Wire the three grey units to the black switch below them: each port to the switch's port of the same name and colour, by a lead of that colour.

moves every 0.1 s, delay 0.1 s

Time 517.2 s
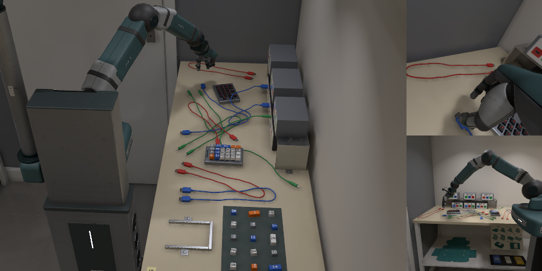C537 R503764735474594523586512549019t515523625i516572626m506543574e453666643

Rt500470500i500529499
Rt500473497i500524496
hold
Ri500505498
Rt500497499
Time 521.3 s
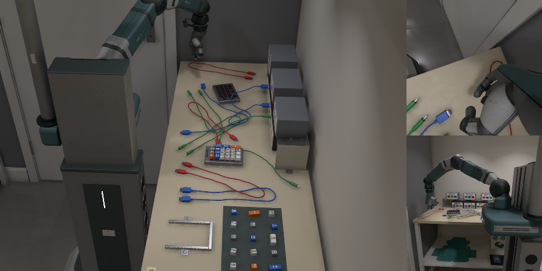C537 R497765752521577440466564569011t518528606i517566607m506543574e456674694

hold
hold
hold
hold
hold
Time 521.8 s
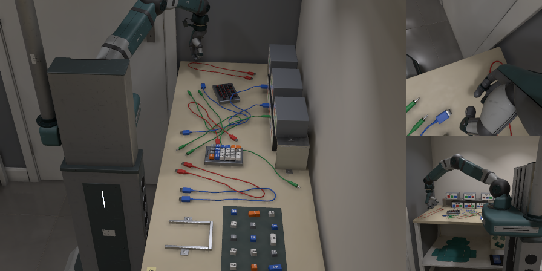C537 R497764752521577440466563570011t518528606i517566607m506543574e456674694

hold
R500500500500499500500
R499501496498495502500
R499502492496489503500
R498504488494482506500
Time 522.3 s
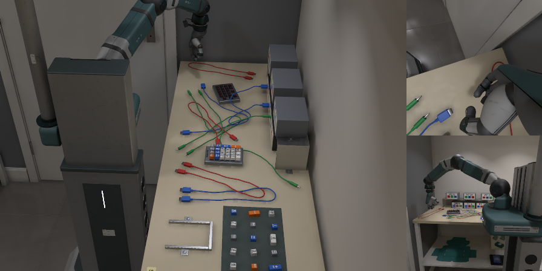C537 R497764750522576440462564567011t518528606i517566607m506543574e456674694

R498504484493476509500
R497505481492470512500
R496506478492467515500
R496507476492467517500
R496506476493467519500
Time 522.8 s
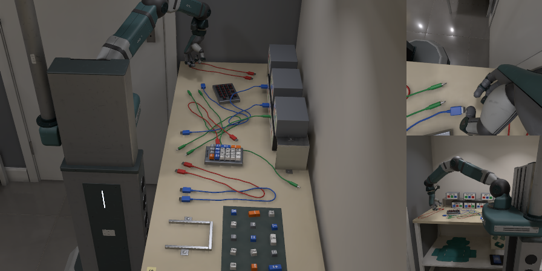C537 R496767741536575445425559531011t518528606i517566607m506543574e457677695

R496506476494468520500
R496506476495469522500
R497507476496470524500
R497507476498472525500
R497508478499475524500
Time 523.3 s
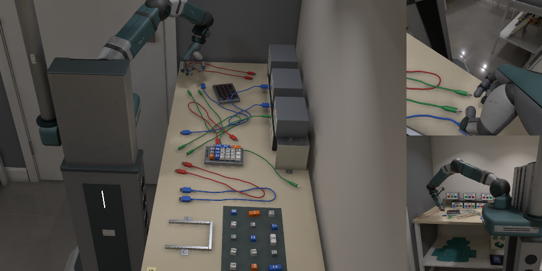C537 R495771729532585459406525478011t518528606i517566607m506543574e460679695

R497511481500479522500
R497516488500487515500
R498519495500494507500
R499514499
R500506500500500501500
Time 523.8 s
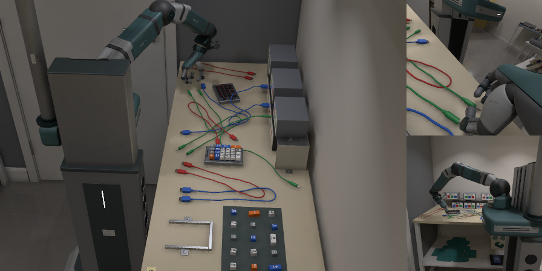C537 R493779723518592466411500454011t518528606i517566607m506543574e463685695

hold
R500500500500500500500
R498500500
R493504500501498500500
R488509500501496501500
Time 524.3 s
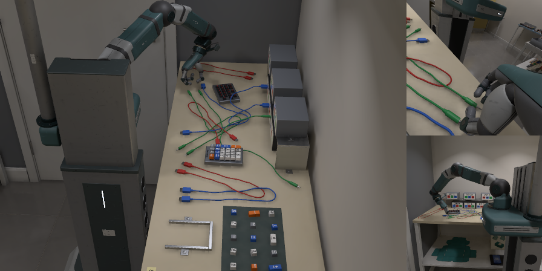C537 R492779723518592466412500453011t518528606i517566607m506543574e463685695

R485513499502495501500
R486515499502495501500
R491514499
R495513500
R499512500500499500500
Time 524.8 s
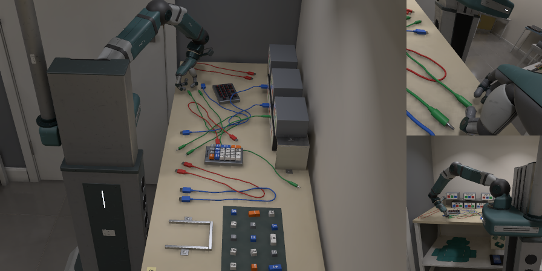C537 R486786723519593469415500448011t518528606i517566607m506543574e460685697

R500511500
R501507499
hold
hold
R500501500500500500500
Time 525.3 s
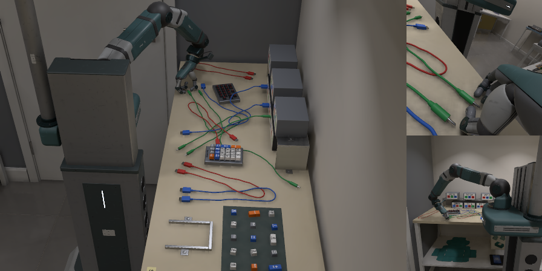C537 R486789723519593469415500448011t518529606i517566607m506543574e461687698

R500500500
R501500496500501500500t499499501
R503500493
R504500491500502500500
R503501492
R502501495500501500500
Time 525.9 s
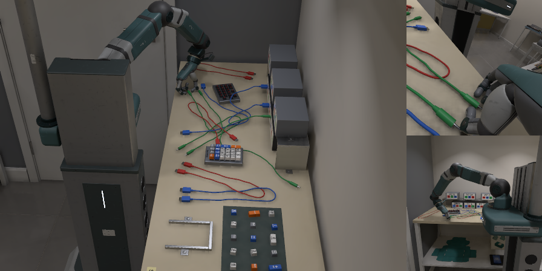C537 R487789720518593469414500449011t517528606i517566607m506543574e462686697

Rt501499500
hold
hold
hold
Rt500500501i500499500
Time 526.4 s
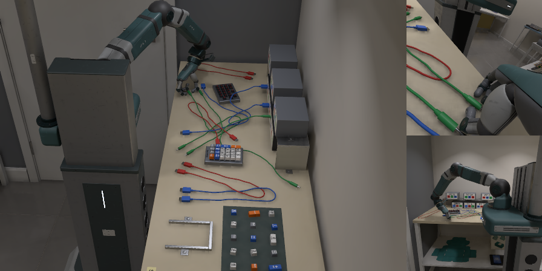C537 R488789719518593469414500450012t518528606i517566607m506543574e462685696

Rt500504500i500495500
hold
Rt500504500i501495500
Rt500503500i501495500
Ri501495500
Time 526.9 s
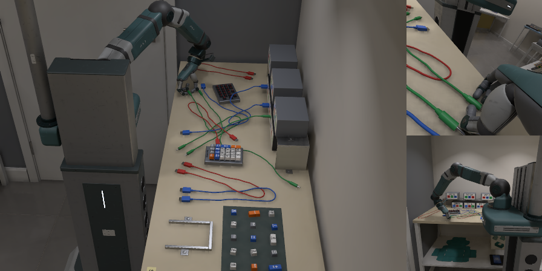C537 R488789719518593469414500450006t518531606i518561608m506543574e462685696

Rt499497500i500495500
Ri500495500
Rt500497500i501495500
Ri501495500
Rt500502500i500499499
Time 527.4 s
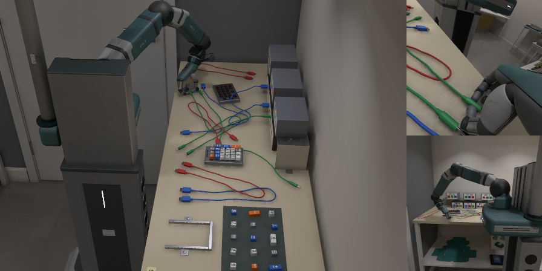C537 R488789719518593469414500450004t518529606i519553608m506543574e462685696

Rt500506498i500497497m500500497
Rt501509497i501495496
R500495500500501499500t500504498i501496497m500500497
R500487500500502498500t500500499i501498499m500500497
R500485500500507493500t500499500m500500497
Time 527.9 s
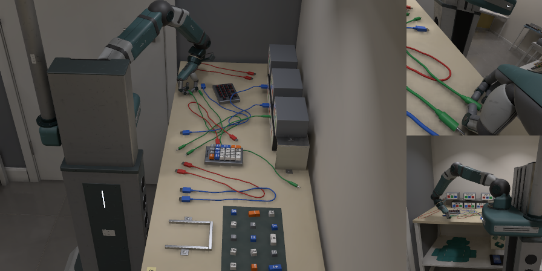C537 R488787719519593469413501451000t518534605i519554608m506543571e462684696

R499489501500514486500i500497498m500500497
R499495501501520480500t500502500i500495498m500500497
R499497501502523479500
R500498500503524479500m500500497
R501498501504525480500
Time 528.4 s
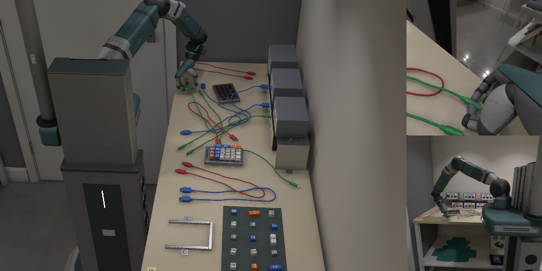C537 R488784719534586462406527478001t518533606i519554608m506543567e459676693

R501499500504526482500
R501499500504527483500t500502498m500501498
R501499500505528484500
R501499500506528485500
R500500500507528486500
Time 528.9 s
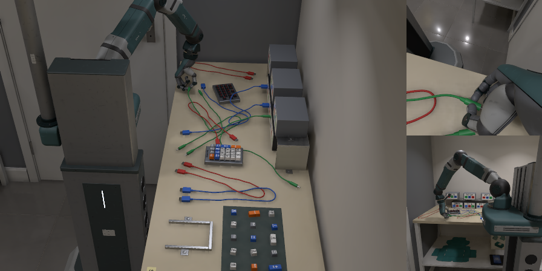C537 R488783719539578450420555524001t518534606i519554608m506544563e457667689

R500500500508529487500
R501499500508529488500
R501499499509530490500
R501500499509530491500t500502498i501495497
R500500499510530492500
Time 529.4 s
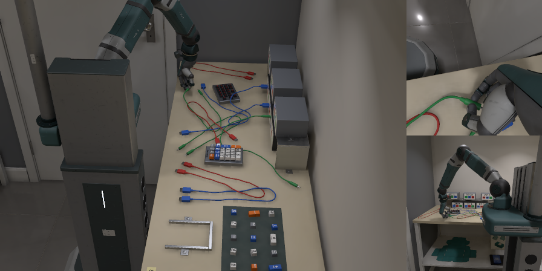C537 R488783719527578443457562565001t518534606i519554608m506544563e455660684

R499500500511529492500t500503498i501494497
R499500500512529493500t500501499i501495498
R500500500512529494500
R500500499513530496500i501495497
R499500499514530497500
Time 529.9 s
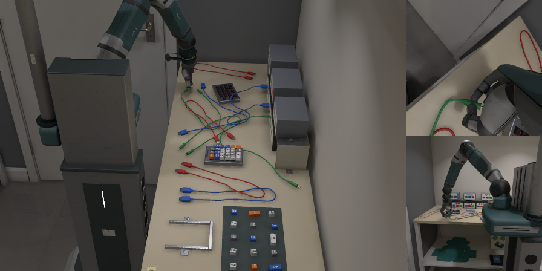C537 R487784719506588452510547588001t517533606i519554609m506544563e453653677

R499500500515529497500
R499501500515528498500
R499501499516528499500
R499501499517527500500
R499501499517526501500
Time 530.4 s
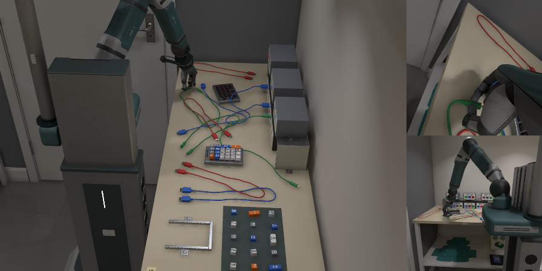C537 R486784720492597476551525582001t517533606i519554609m506544563e452650673

R499501499516523502500
R499501499513519502500
R500501500511514502500
R500502500508510501500
R500502499506508501500
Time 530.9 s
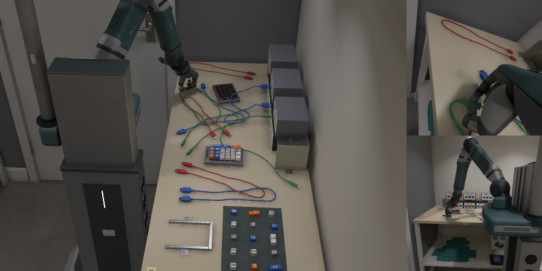C537 R485785721486599504576509564001t517533606i519554609m506544563e452649672

R500501499506507501500
R500500500506507501500
R499501500506507501500
R500501500506507501500
R500502500506507501500
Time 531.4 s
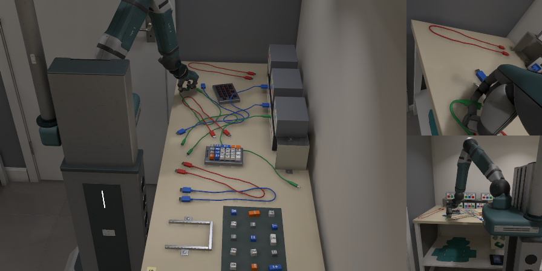C537 R485785721485597518584503553001t517533606i519554609m506544563e453650673

R500502499506507501500
R499502499506507501500
R500502500507507501500
R500503500507507502500
R500506500505505501500
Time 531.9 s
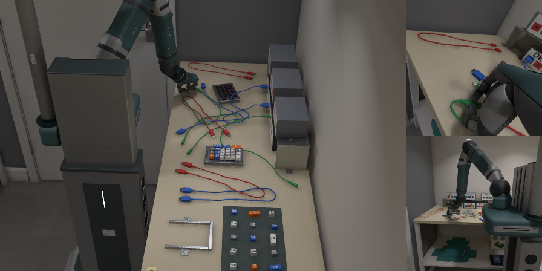C537 R485786722485594531590500543001t517533606i519554609m506544563e455652675

R500510500
R500510500
hold
Rt501504499
Rt501505498i501494497
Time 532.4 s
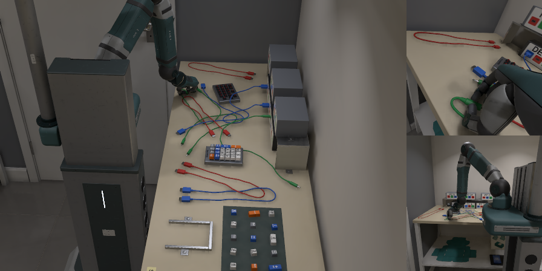C537 R485789722486593533591499541001t517533606i519554608m506544563e457655677

Rt501506498i502493497
R500501500498498499500
R500501500495495498500
R501501501492490496500i500492496m500501499
R501501501489485493500i499493496
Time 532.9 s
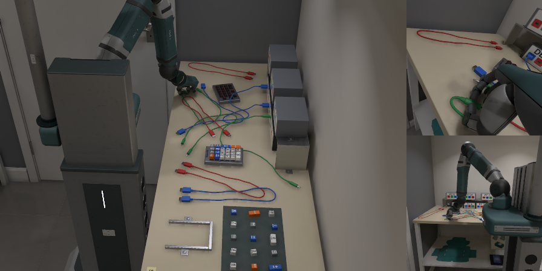C537 R485789721486595526588500547000t518534606i521554609m506545563e456654676

R500501501487480491500t500505498
R500501501485477489500t500504498i500494497
R500501500486475487500
R500501500487474486500m500500501
R499501501488473485500
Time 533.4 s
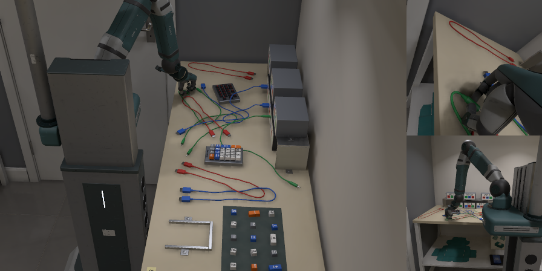C537 R486789721501600501563499578000t519534606i519554609m506545562e454653676

R499501501489473484500
R499501500491474483500
R499501500492474481500m500499501
R499502500494475480500
R499502500495476479500
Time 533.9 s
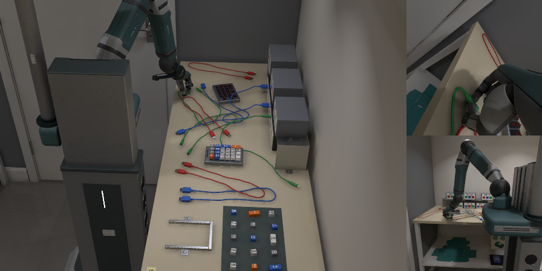C537 R487789721534594493522499598000t519534607i519554609m507545564e453653677

R499502499497477477500t499504498
R499502499498479475500
R499502499500481475500
R499502499501485477500
R499502499502489481500
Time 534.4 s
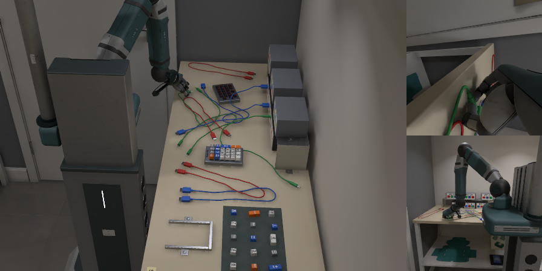C537 R487788721566575507490500599001t519534607i519554609m507544564e454657682

R500502500502492485500
R500502500501495490500
hold
hold
hold
